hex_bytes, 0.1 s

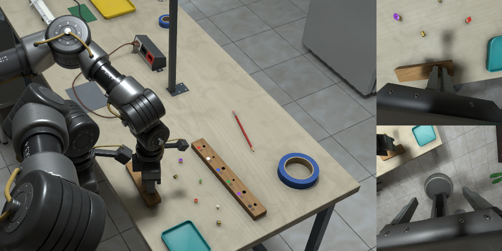R -171 864 633, 0 100 0, 35 0 -94, 110. L -59 1140 897, 0 100 0, 10 0 -100, 9. Camera 1178, 2 71 70, 100 -4 0

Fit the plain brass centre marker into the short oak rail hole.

800800800800800800000800800800800800800EDC
